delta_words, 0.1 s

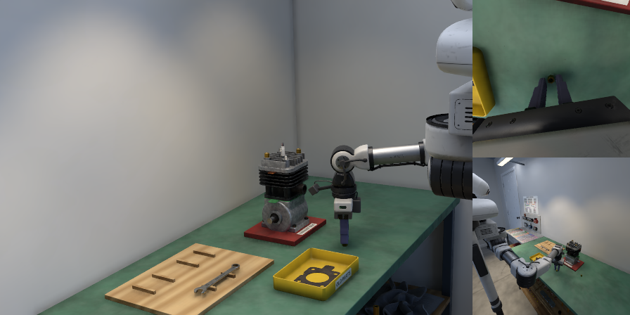R 263 655 1621, 0 100 -1, 22 1 98, 20. Base. Camera 680, -1 25 97, 100 6 0

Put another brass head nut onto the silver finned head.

R down 10 tipaway 0 B500500500
